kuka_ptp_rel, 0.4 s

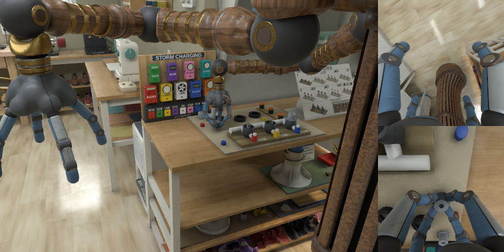R joints 48 64 -94 94 63 -88 22, 691 -236 52, 0 0 -100, 90 43 0, 30, tips 0 -25 179, 26 0 179, 0 25 179, -24 0 178. L joints -5 88 84 123 -92 -96 61, 376 625 326, -1 0 -100, 100 -1 -1, 195, tips 0 110 179, 110 0 179, 0 -110 179, -110 0 179. Torso joints 376. Camera -231 768 639, 68 -60 -41, -66 -75 0

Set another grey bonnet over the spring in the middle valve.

R: PTP_REL {A1 8.17, A2 1.60, A3 -1.34, A4 10.59, A5 1.27, A6 -3.15, A7 1.92}
R: GRIP(15.5)
L: PTP_REL {A1 0.01, A2 -0.03, A3 0.05, A4 0.01, A5 0.05, A6 0.02, A7 -0.01}
